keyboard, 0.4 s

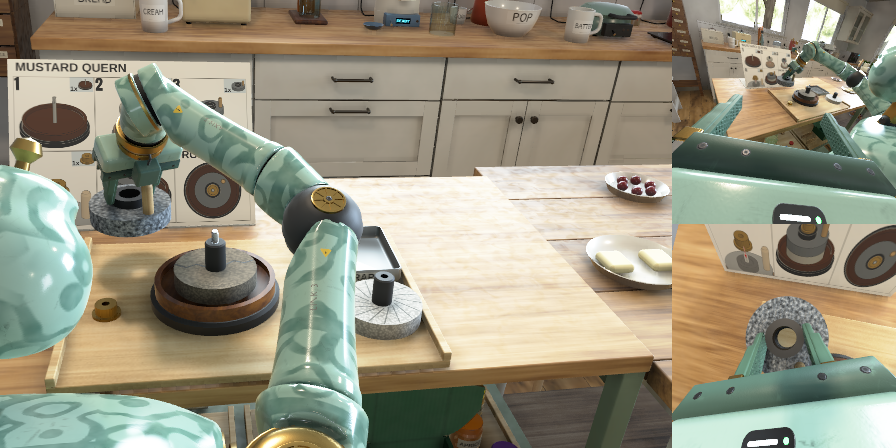R -283 453 948, -30 84 45, 82 -1 57, 50. L -547 324 388, 38 7 92, 92 4 -38, 110. Base. Camera 1457, 3 46 89, 100 -6 0

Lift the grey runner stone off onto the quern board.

R> a5 f69 w3 q2 x10
